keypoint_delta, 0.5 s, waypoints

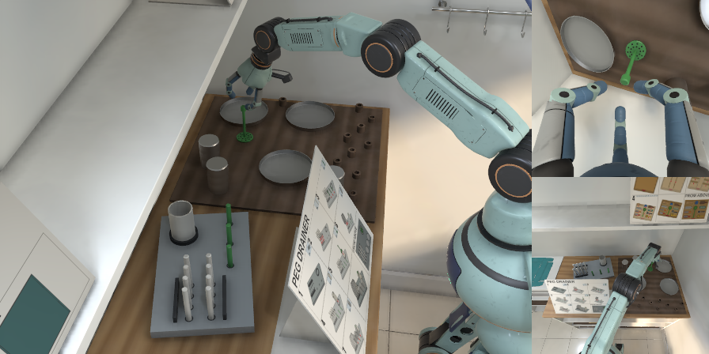R -81 993 1562, -33 90 28, -51 7 -86, 45, tips 0 -30 147, 26 15 146, -27 15 147. Base. Camera 1148, -1 64 77, 100 2 0

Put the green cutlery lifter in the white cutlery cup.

R500516500498501496502500504t500502499i498499500m503498499 B500500500
